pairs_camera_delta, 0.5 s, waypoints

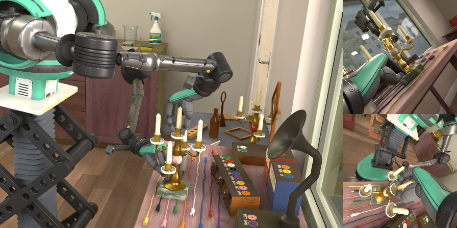R 22 40 1218, -6 94 33, -77 -26 58, 12, tips 16 33 124, 24 61 125, 5 61 125, -10 43 56, -22 41 51. L -9 189 1310, 50 81 -31, -49 55 68, 0, tips 16 -46 122, 26 -51 126, 6 -48 125, -10 -42 60, -22 -40 55. Base. Camera 703, 6 -94 -32

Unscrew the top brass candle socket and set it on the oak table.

R: position x=-1 y=-1 z=+0 rotation rx=-0.2 ry=-10.0 rz=-3.3 grip=-12 thumb thumb_x=+0 thumb_y=+13 thumb_z=-4 index index_x=-1 index_y=-5 index_z=-1 middle middle_x=+1 middle_y=-5 middle_z=-2 ring ring_x=+0 ring_y=-1 ring_z=+0 little little_x=+0 little_y=+1 little_z=+0 | L: position x=+0 y=+1 z=+1 rotation rx=+0.1 ry=+0.0 rz=+0.0 thumb thumb_x=-1 thumb_y=+0 thumb_z=-1 index index_x=-3 index_y=+6 index_z=-2 middle middle_x=+0 middle_y=+3 middle_z=-1 little little_x=+0 little_y=+0 little_z=+0 | base forward=+0 left=+0 turn_left=+0.0
